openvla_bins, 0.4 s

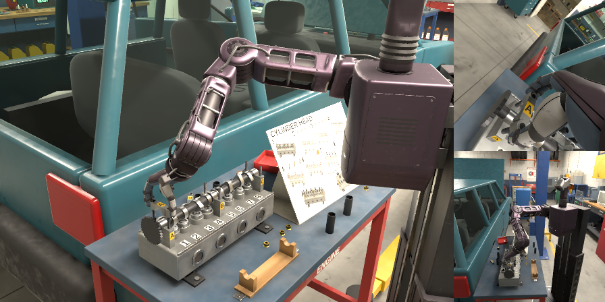R -156 132 1053, -3 91 42, -76 -29 58, 62, tips 13 0 104, 20 75 105, 5 75 106, -9 34 52, -18 33 47. Base. Camera 1559, 2 -91 -41

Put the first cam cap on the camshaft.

128 133 131 129 128 127 149 128 128 128 128 128 128 128 128 128 128 128 128 128 128 128 128 128 128
